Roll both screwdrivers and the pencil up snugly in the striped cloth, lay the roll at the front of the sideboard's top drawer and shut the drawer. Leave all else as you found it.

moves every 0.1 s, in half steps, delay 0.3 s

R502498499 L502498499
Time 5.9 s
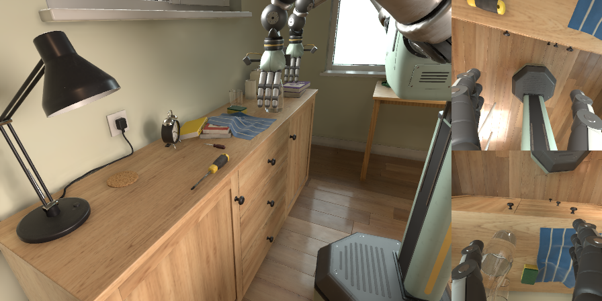C526 R578561574501600500464500407126t500425645i523574647m500574647r477574647e646458582 L536556468500600501536499593126t500576645i523426647m500426647r477426647e547463396

hold
R504496501
R505496505499502502500
R508494510499504502500
R512492516499504502500
R516492519499504504500
R517492521499506504500e528502505
R520490524498508506500e530500504
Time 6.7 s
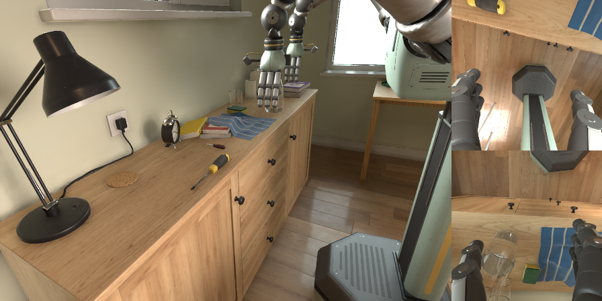C526 R578561575500600499463499407126t500425645i523574647m500574647r477574647e648458583 L536556468500600501536499593126t500576645i523426647m500426647r477426647e547463396

R524490527498508506500e535506508
R528492528496508505500e539512510 L501500496
R529496529494508507500e542516512
R528498526494508509500e546520513
R531500525494508509500e548524513
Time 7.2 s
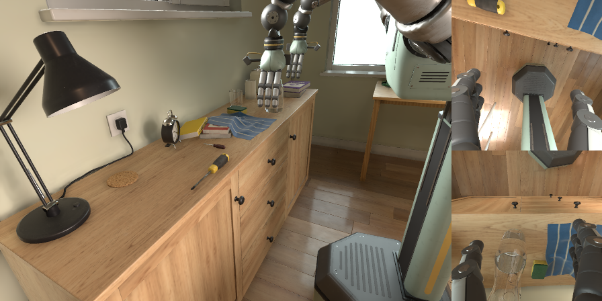C526 R582559581496600498458496409126t500425645i523574647m500574647r477574647e658460585 L536556468500600501536499593126t500576645i523426647m500426647r477426647e547463396

R532504521492508508500e546530513
R531508517490506508500e548536513
R528514510489506509500e548540513
R524518502487504511500
R520520495485502510500
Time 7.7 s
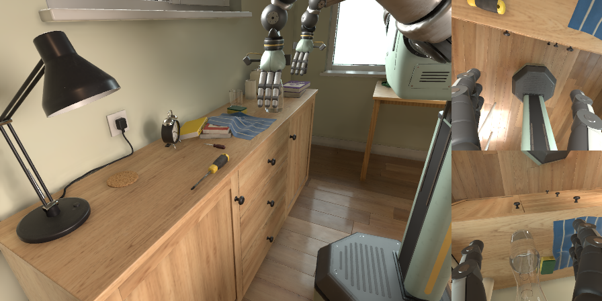C526 R591559589488599491452486414126t500425645i523574647m500574647r477574647e672466589 L536556468500600501536499593126t500576645i523426647m500426647r477426647e547463396

R516524488485500510500
R508528479484498512500e531564515
R500530471484496512500e522574516
R493530465484492512500e512574516
R485528457484488514500e505572514
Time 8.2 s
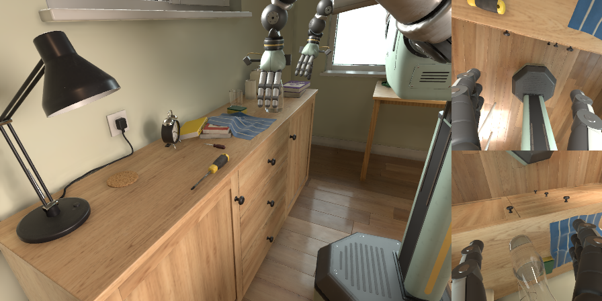C526 R596565590478595478451470418126t500425645i523574647m500574647r477574647e685480592 L536556468500600501536499593126t500576645i523426647m500426647r477426647e547463396

R477524448484486514500e496576515
R471520440486482515500e486576515
R463518436488480515500e475572516
R461514429488476515500e465572513
R456506426489474516500e455564515
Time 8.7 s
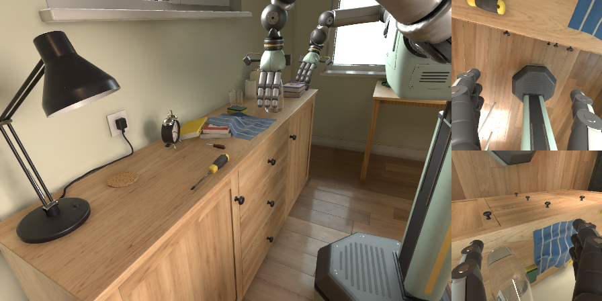C526 R592573579469587461464451421126t500425645i523574647m500574647r477574647e689500596 L536556468500600501536499593126t500576645i523426647m500426647r477426647e547463396

R455504421491472516500e447556511
R454498417493470517500e437550510
R455496413496466515500e428540507
R458490412500464515500e420528505
R462486413502464515500e418518503
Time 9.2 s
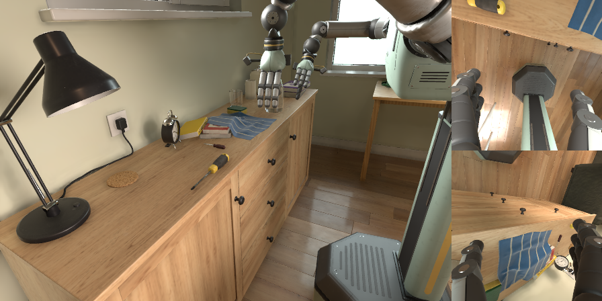C526 R581576560467577445490439421126t500425645i523574647m500574647r477574647e679517599 L536556468500600501536500593126t500576645i523426647m500426647r477426647e547463396

R467486414505464514500e415508500
R472486420507464512500e414494497
R477484425509464513500e412486495
R482484431511464513500e417476492
R488488439515464512500e423472487
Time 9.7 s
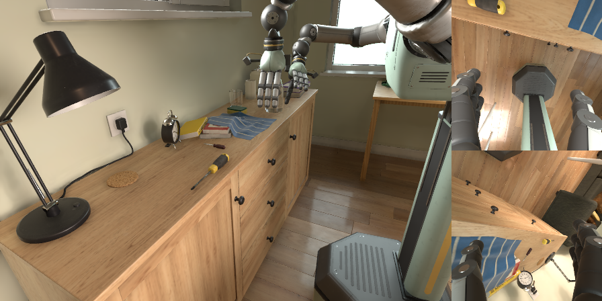C526 R570574537478573436525440424126t500425645i523574647m500574647r477574647e659523601 L536556468500600501536500593126t500576645i523426647m500426647r477426647e547463396

R490488445518464511500e422462483
R494490453518466509500e426452482
R496492462520468510500e435448480
R498494470523470508500e437446473
R499494479523472506500e443442472
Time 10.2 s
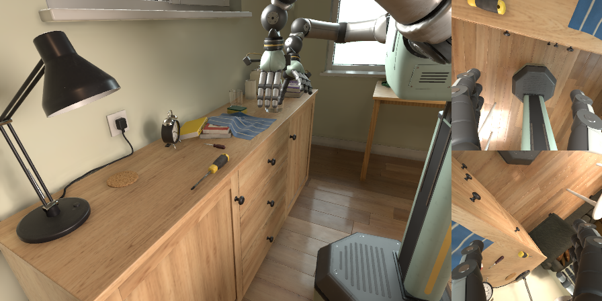C526 R565571519491579440557454432126t500425645i523574647m500574647r477574647e637516598 L536556468500600501536500593126t500576645i523426647m500426647r477426647e547463396

R499494487523474506500e450440470
R499496496525476507500e456444470
R498494501525478507500e463442469
R498494506523480506500e471440469
R499492510524482504500e475440468
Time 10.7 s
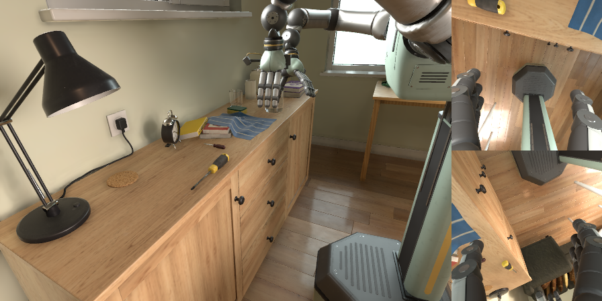C526 R564570513500590456577472443126t500425645i523574647m500574647r477574647e622501591 L536556467500600501536499593126t500576645i523426647m500426647r477426647e547463396

R500492515524484504500e478446467
R497492518522486504500e483452471
R497492520520488503500e487456472
R497492518518490503500e488460474
R500490516516492502500e490468477
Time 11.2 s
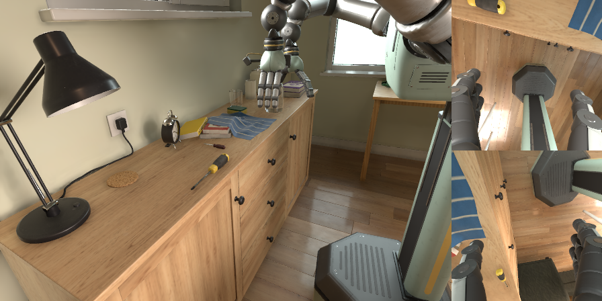C526 R563569516502597478588488454126t500425645i523574647m500574647r477574647e614485583 L536557467500600501536499593126t500576645i523426647m500426647r477426647e547463396

R500490516514492502500e494470478
R500492516512494501500e495474480
R499492512510496503500e496480484
R500494508508498502500e495486486
R500496506506498502500e496490491
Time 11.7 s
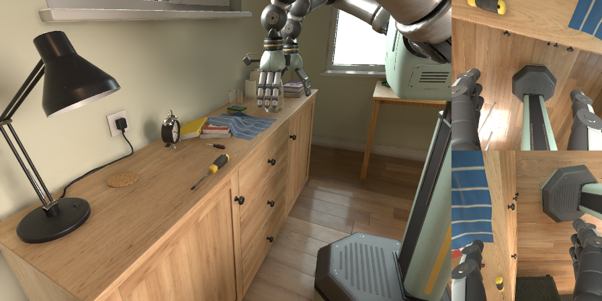C526 R562567522501600494592497462126t500425645i523574647m500574647r477574647e612474577 L536557467500600501536499593126t500576645i523426647m500426647r477426647e547463396

hold
R502498501
hold
hold
hold
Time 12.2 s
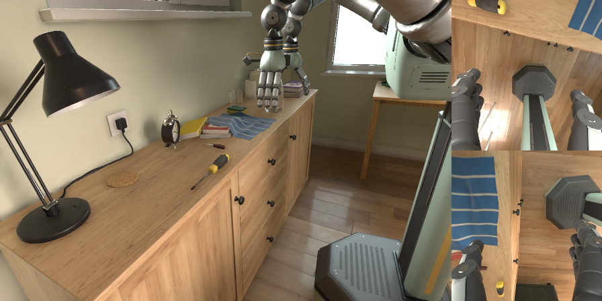C526 R561566524500600500593500464126t500425645i523574647m500574647r477574647e612470574 L536556467500600501536499593126t500576645i523426647m500426647r477426647e547463396

hold
R503496497
R505496497
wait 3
B504501498
B513502494
B524504488
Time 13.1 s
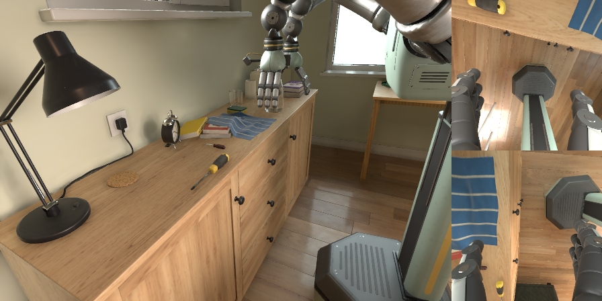C526 R562565524500600500593500464126t500425645i523574647m500574647r477574647e612470574 L536556467500600501536499593126t500576645i523426647m500426647r477426647e547463396

B534505483
B542506480
B548506477
B550507476
B547507477
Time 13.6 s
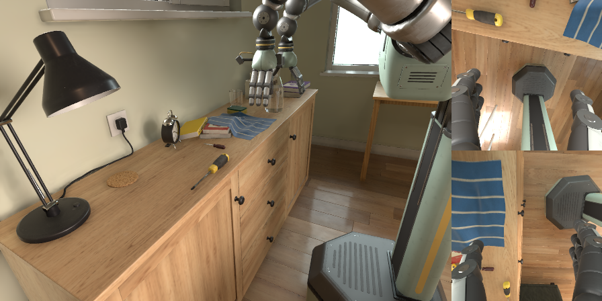C526 R555565529499600500592501461126t500425645i523574647m500574647r477574647e607470577 L527556473499600501539499592126t500576645i523426647m500426647r477426647e536463402

B543506479
B537505481
B528504486
B517503491
hold
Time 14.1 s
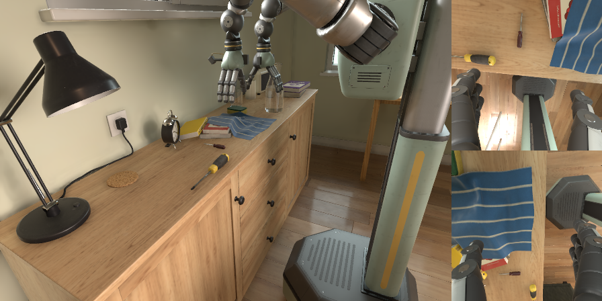C526 R536566544500600500588500453126t500425645i523574647m500574647r477574647e593470588 L504557491500600501547499588126t500576645i523426647m500426647r477426647e506463418

hold
hold
hold
hold
hold
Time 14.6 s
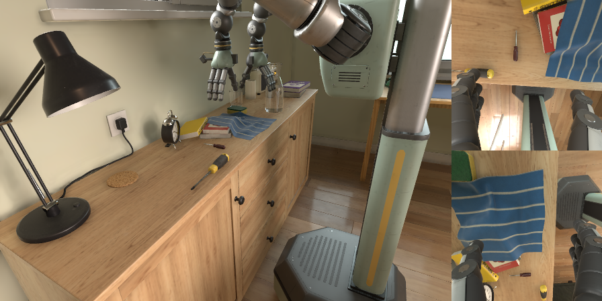C526 R531565549500600500587500451126t500425645i523574647m500574647r477574647e589470591 L497556497500600501549499587126t500576645i523426647m500426647r477426647e497462424

hold
hold
hold
hold
R518536517t500502500i500498500m500498500r500498500 L498512483500484500500t500498500i500502500m500502500r500502500
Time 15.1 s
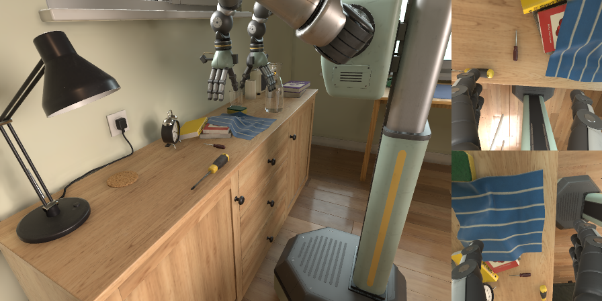C526 R531566549500600500587500451126t500425645i523574647m500574647r477574647e589470591 L497557497500600501549499587126t500576645i523426647m500426647r477426647e497463425

R536574535t500505500i500495500m500495500r500495500 L495524465500468500500t500494500i500506500m500506500r500506500
R545590539t500508500i500492500m500492500r500492500 L495528459500462500500t500491500i500509500m500509500r500509500
R543586539t500510500i500490500m500490500r500490500 L496528460500462500500t500490500i500510500m500510500r500510500
R543584539t500510500i500489500m500489500r500489500e521546529 L497528458500464500500t500490500i500510500m500510500r500510500
R542580536t500508500i500489500m500489500r500489500 L495528459500464500500t500492500i500510500m500510500r500510500
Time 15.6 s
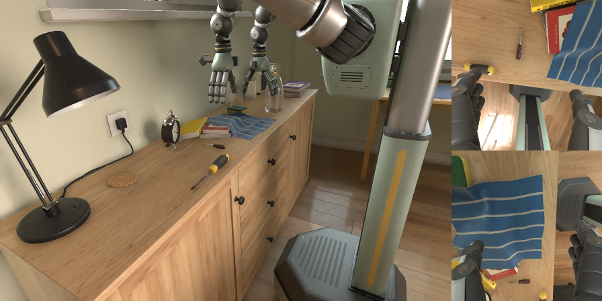C526 R535573553500600500587500451126t500427645i523571647m500571647r477571647e591475595 L496559493500600501539499592126t500573645i523429647m500429647r477429647e496465421

R527548522t500507499i500489499m500489499r500489499 L495528459500462500500t500493500i500511500m500511500r500511500
R511514507t500506499i500489499m500489499r500489499 L496528460498462499500t500494500i500511500m500511500r500511500
Rt500506500i500489500m500489500r500489500 L495526459500464500500t500494500i500511500m500511500r500511500
Rt500507499i500489500m500489500r500489500 L495528457499464502500t500493500i500511500m500511500r500511500
R501498498t500509499i500489500m500489500r500489500 L495528457499462502500t500492499i500511500m500511500r500511500e500518471
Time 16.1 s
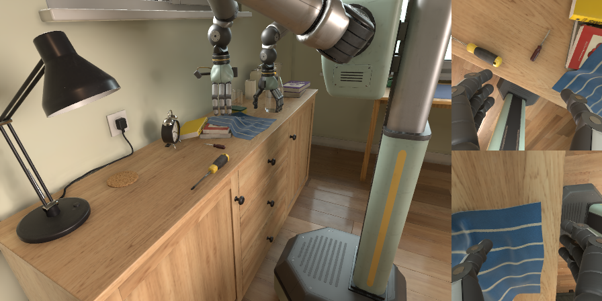C526 R545594562500600499587500451098t500440646i523555647m500555647r477555647e597487603 L494567483500600501504499600098t500560646i523444647m500444647r477444647e493471411

Rt500510500i500488500m500488500r500488500 L496526460500462500500t500491499i500512500m500512500r500512500
Rt500510500i500488500m500488500r500488500 L496526462500464500500t500490500i500505500m500505500r500505500
Rt500510500i500488500m500488500r500488500 L494528461498464499500t500490500i500505500m500505500r500505500
Rt500510500i500490500m500490500r500490500 L494528461498464499500t500490500
Rt500510500i500495500m500495500r500495500 L496526460500464500500t500490500
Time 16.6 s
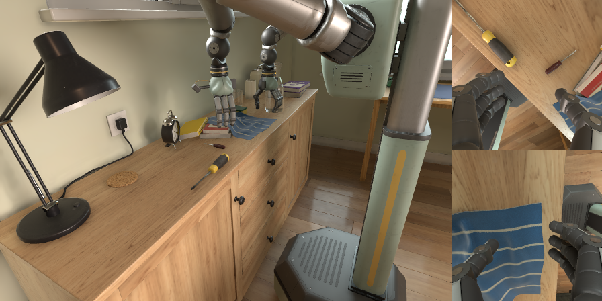C526 R545594562500600500587500451072t500450645i523539646m500539646r477539646e597487603 L492575472500600501468499595072t500551645i523461647m500461647r477461647e492477402

Rt500511500i500496500m500496500r500496500 L496526460499462502500t500497499i500503499m500503499r500503499
Rt500512500i500498500m500498500r500498500 L495528459499462502500t500490499i500507499m500507499r500507499
Rt500502500 L496528460500464500500t500498500i500501500m500501500r500501500e506520469
Rt500509498i500494499m500494499r500494499 L496528460500462500500t500495500i500501500m500501500r500501500
Rt500502500i500500501m500500501r500500501 L494526461500464500500t500501500i500497500m500497500r500497500
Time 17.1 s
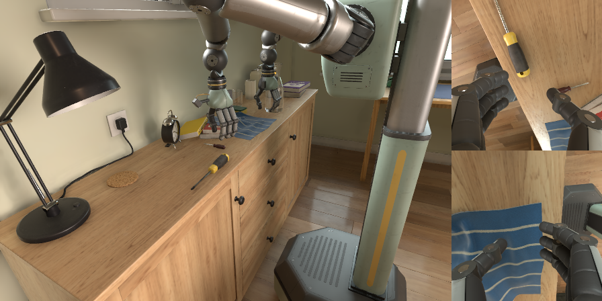C526 R545594562500600500587500451046t500463645i523526646m500526646r477526646e597487603 L490583461500600500437500578055t500539645i523466647m500466647r477466647e493484392

Rt500505500i500501500m500501500r500501500 L495524464500466500500
Rt500506499i500499499m500499499r500499499 L498514477500478500500t500501500i500498500m500498500r500498500
Rt500502500i500501500m500501500r500501500 L502504492
hold
hold
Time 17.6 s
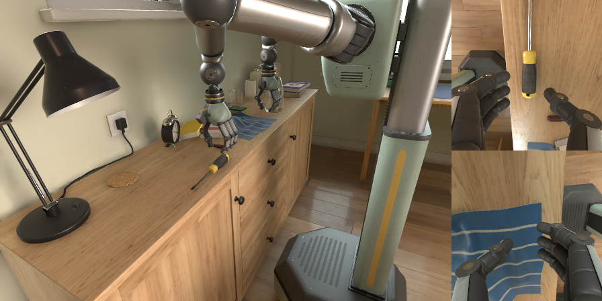C526 R545594562500600500587500451035t500471645i523524647m500524647r477524647e597487603 L488591450500600501415500552051t500535645i523467646m500467646r477467646e495491383

L502498501
hold
L502496499
hold
hold
hold
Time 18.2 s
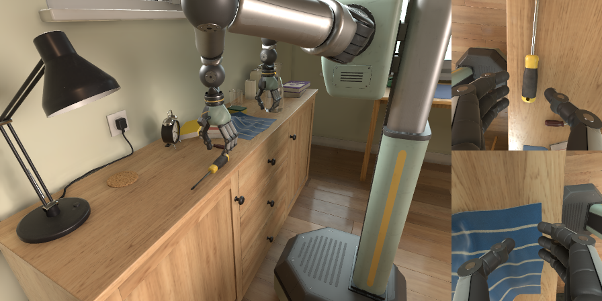C526 R545594562500600500587500451033t500473644i523524647m500524647r477524647e597487603 L488592449500600500413500549052t500536645i523466646m500466646r477466646e495491382

L503530505
L504560509
L502558509e482536522
L501542504e489534511
L502530501e493530502
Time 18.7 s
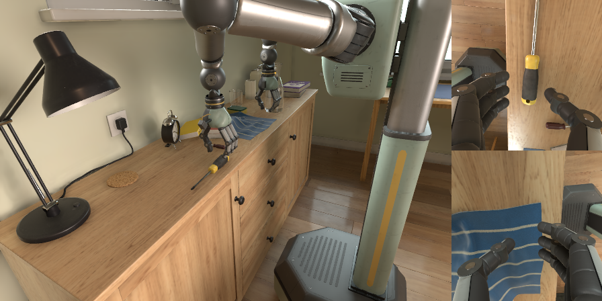C526 R545594562500600500587500451033t500473644i523524647m500524647r477524647e597487603 L489596450500600500413500549052t500536645i523466646m500466646r477466646e495492383

L502526499e496532501
L502514499e498520501
hold
hold
hold
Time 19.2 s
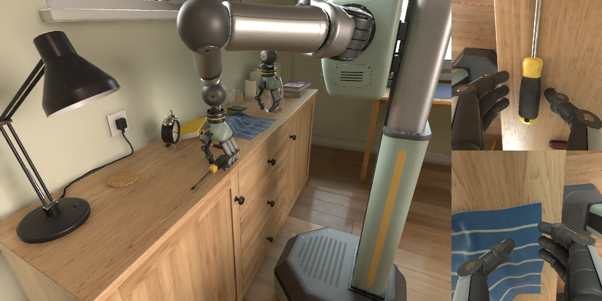C526 R545594562500600500587500451033t500473644i523524647m500524647r477524647e597487603 L489607451500600500413500549052t500536645i523466646m500466646r477466646e492501385

Lt500498500i500501500m500501500r500501500
Lt500495500i500505500m500505500r500505500
hold
Lt500495500i500505500m500505500r500505500
Lt500495500i500505500m500505500r500505500
Lt500495500i500505500m500505500r500505500
Lt500495500i500505500m500505500r500505500
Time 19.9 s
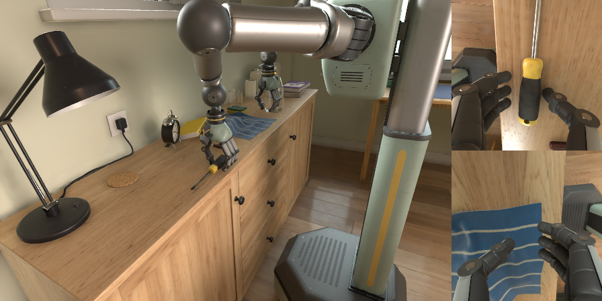C526 R545594562500600500587500451033t500473644i523524647m500524647r477524647e597487603 L488607451500600500413500549044t500532645i523470646m500470646r477470646e492502385

Lt500495500i500504500m500504500r500504500
Lt500495500i500504500m500504500r500504500
Lt500495500i500504500m500504500r500504500
Lt500501500i500504500m500504500r500499500
Lt500501500i500504500m500499500r500499500
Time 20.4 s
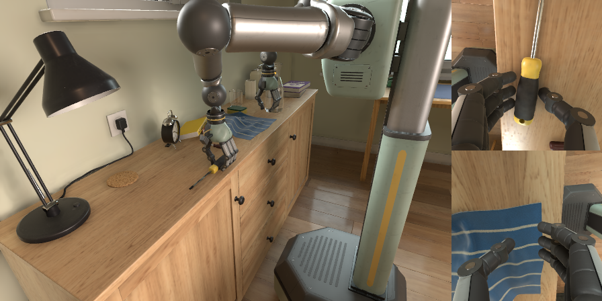C526 R545594562500600500587500451033t500473644i523524647m500524647r477524647e597487603 L488607451500600500413500549032t500526645i523477646m500477646r477476646e492502385

Li500504500m500499500
Li500504500
Lt500498500i500499500m500501500
Lt500493498i500501499m500503499r500503499
Lt500489497i500503499m500505499r500505499
Lt500492498r500504499
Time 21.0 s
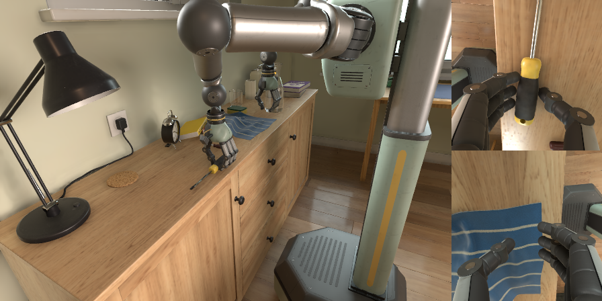C526 R545594562500600500587500451033t500473644i523524647m500524647r477524647e597487603 L488607451500600500413500549032t500526645i523482647m500477647r477476647e492502385

Lt500492498i500505499m500505499r500505499
hold
Lt500491497i500506498m500506498r500505499
hold
Lt500490497r500505499
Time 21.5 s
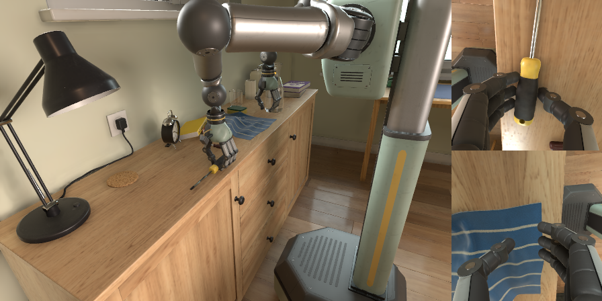C526 R545594562500600500587500451033t500473644i523524647m500524647r477524647e597487603 L488607451500600500413500549028t500524645i523482646m500478646r477477646e492502385

Lm500505499
hold
Lt500489497
Lm500506499
Lr500506499
Li500506498m500506498
Lt500488496
Lr500506498
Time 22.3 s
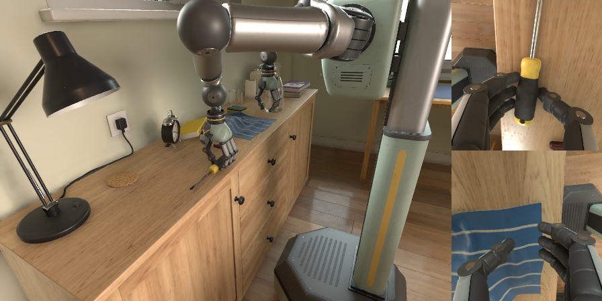C526 R545594562500600500587500451033t500473644i523524647m500524647r477524647e597487603 L488607451500600500413500549027t500524645i523482646m500479647r477478646e492502385

Lm500506498
L502492499i500507498
L502482499t500487496
L502472501
L502468501
L502478501
hold
